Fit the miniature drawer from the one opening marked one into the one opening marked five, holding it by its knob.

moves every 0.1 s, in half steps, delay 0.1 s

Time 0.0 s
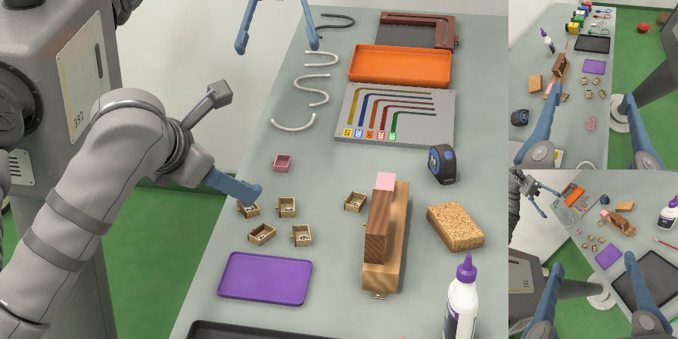C534 R481663491532564570571533437124e409681416 L505676603494563423402512517124e453667706

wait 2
R504502503
R509506508501502504500
R515510515503504507500
R522514523504508511500
R527516530506508513500
R531520539507510516500
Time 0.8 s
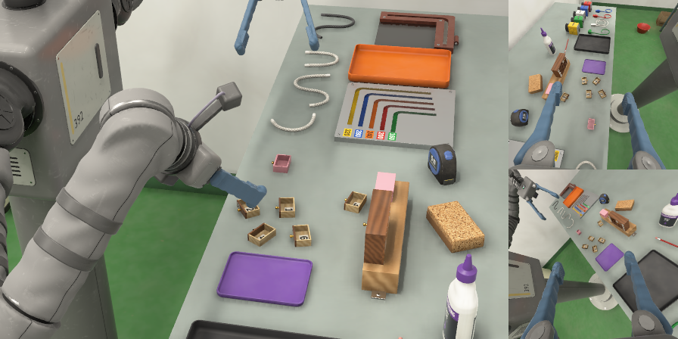C534 R483665493531564570568537436124e412681417 L505676603494563423402511517124e453667706

R538524548507512518500e552510516
R540528558504512519500e559506519
R542530569504514521500e567502523
R544532578502514523500e576500527
R542536587501514525500e581496532
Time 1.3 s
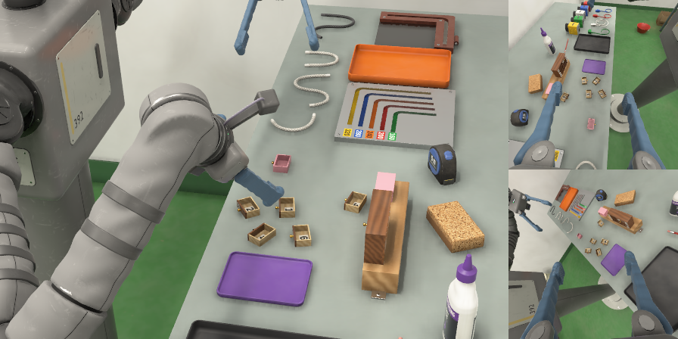C534 R492671505527566570556549433124e425683421 L505676603494563423402511518124e453667706

R541538597497516524500e589490537
R535542606496518524500e592482542
R532544612492518521500e595472547
R525550615488518520500e596462553
R519554614484520517500e595454557
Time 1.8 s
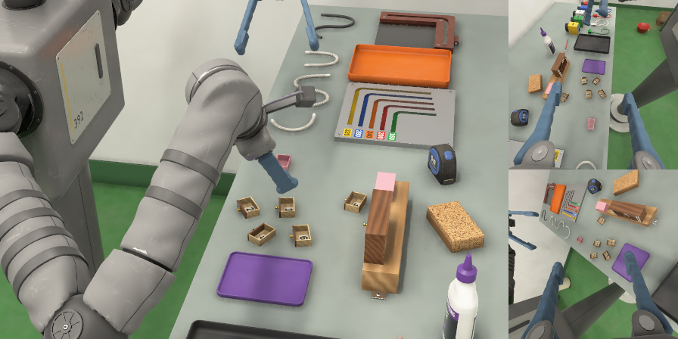C534 R500680528522573565537556425124e445680430 L505676603493563423402511518124e453667706

R514560610481522515500e592444562
R509566603478522510500e589436568
R507572593477524506500e582428571
R505576578473524501500e576422573
R504578562472526497500e567416576
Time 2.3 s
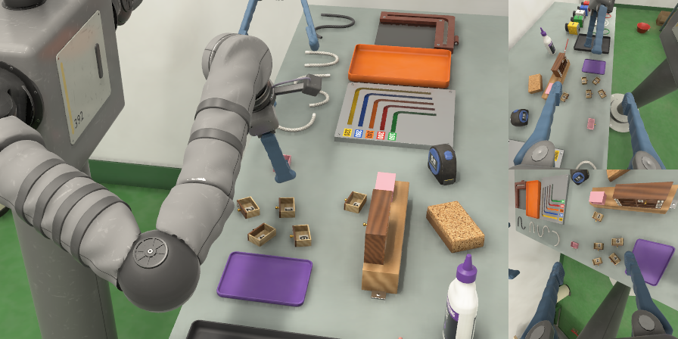C534 R503696554523585546516544411124e469664448 L505676603493563423402511518124e453667706

R507580546471526490500e558412578
R511580527472526487500e548408578
R517576507473524483500e538408578
R525570488475524481500e530410577
R530564473476522477500e522412575
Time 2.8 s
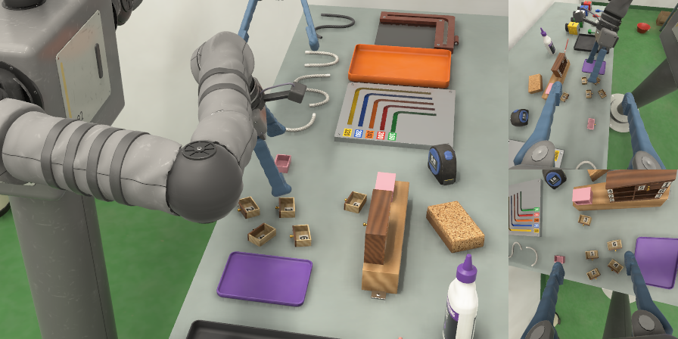C534 R505712562536590523501525403124e479647463 L505676603493563423402511518124e453667706

R536554460478520475500e514416574
R540544451479518474500e509420573
R543532443481518474500e503426570
R546522440483516474500e498432565
R546512438484514477500e495438558
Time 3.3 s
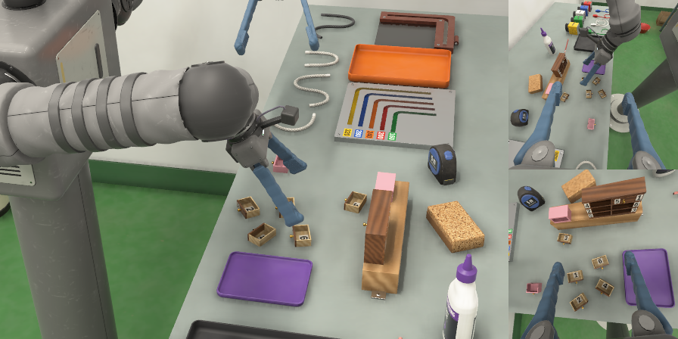C534 R514724553556583501489509401124e482629479 L505676603494563423402511518124e453667706

R545504437486512477500e492446553
R539498442488510479500e491452547
R536494448489508482500e490460541
R531492457492506486500e492468533
R523492466494504489500e493476525
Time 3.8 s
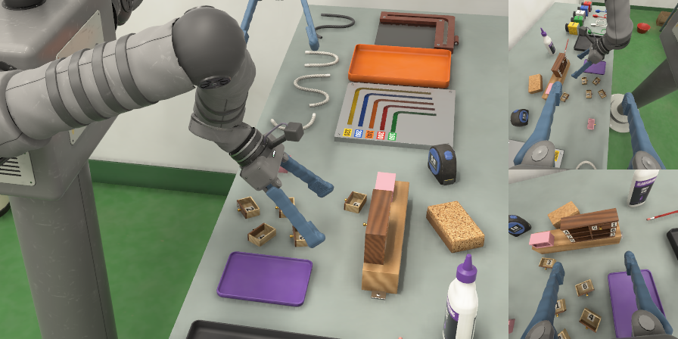C534 R524725539569571488481502402124e480617491 L505676603494563423402511517124e453667706

R515494476495502493500e494484519
R509496485497502495500e498490512
hold
hold
hold
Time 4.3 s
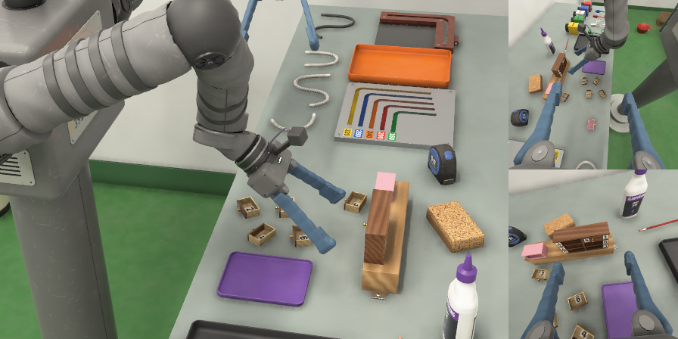C534 R528724534573567484479500402124e479614494 L505676603494563423402511517124e453667706

R500500502500500500460
R500500502500500500460
R500502500500500500460
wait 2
R500500500500500500460
R500500500500500500460
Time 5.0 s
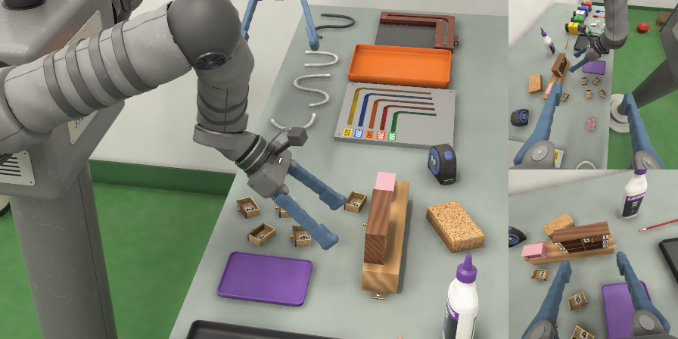C534 R528724534573567484479500402084e479614494 L505676603494563423402511517124e453667706

R500500500500500500460
R500500500500500500463
hold
hold
hold
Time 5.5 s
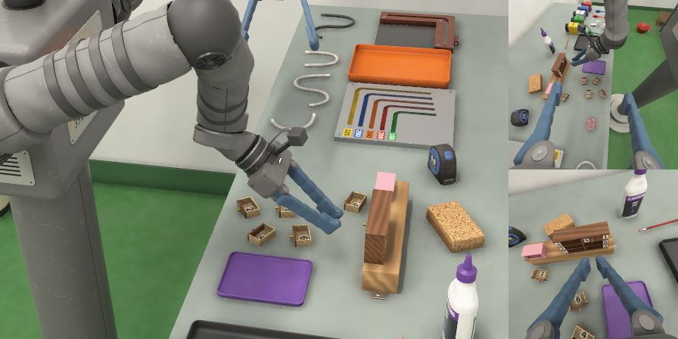C534 R528724534573567484478500402013e479614494 L505676603494563423402511517124e453667706

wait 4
R502500500500500502496
R506500499
R515500495501500504500
R522502490502500509500
R529502487504502511500
R531502488504502513500
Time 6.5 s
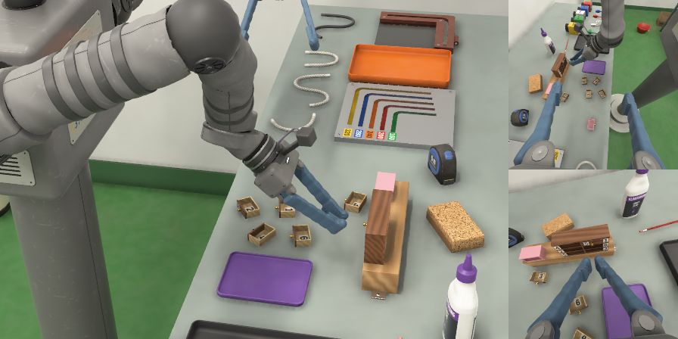C534 R531724533570570484478500402007e479614492 L505676603494563423402511517124e453667706

R529502489502502511500
R522502492503500507500
hold
R504500499
hold
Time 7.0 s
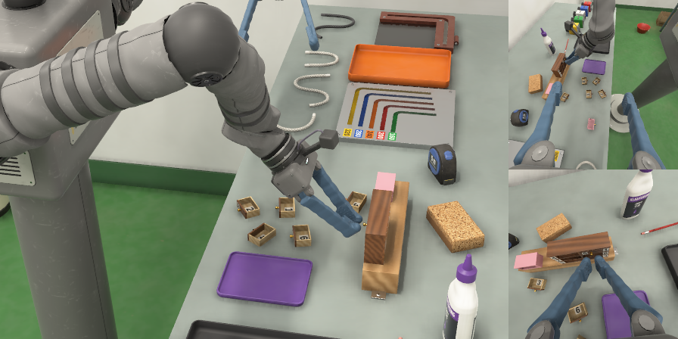C534 R536725531566574485477500403007e478615486 L505676603494563423402511517124e453667706

hold
hold
R500500500500500502500
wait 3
R504500499
R509502498
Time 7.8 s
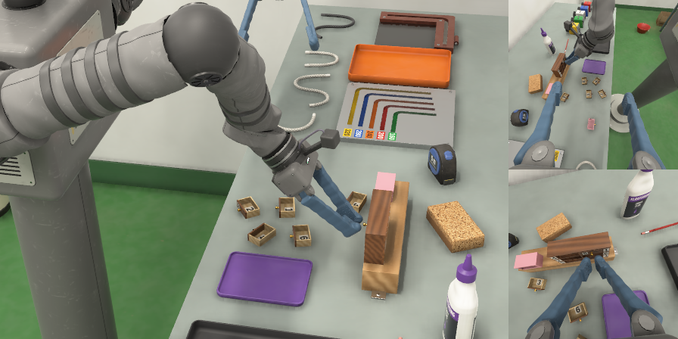C534 R536725531565575485477500403007e478615486 L505676603494563423402511517124e453667706

R511502498
R511502498e499498504
R509500498
R507498497
R507500497
